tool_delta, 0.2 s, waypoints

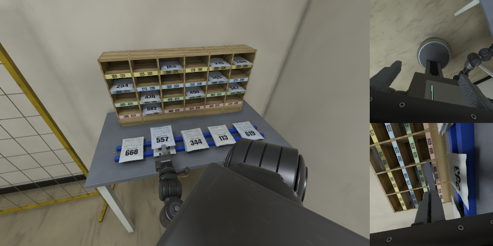R -100 543 483, -22 0 98, 0 100 0, 3. L -274 112 -47, 0 100 0, 55 0 83, 110. Base. Head -57 39. Camera 1401, 0 63 78, 100 0 0

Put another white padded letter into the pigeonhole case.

R469471522498500501497 L501500500 B500500500
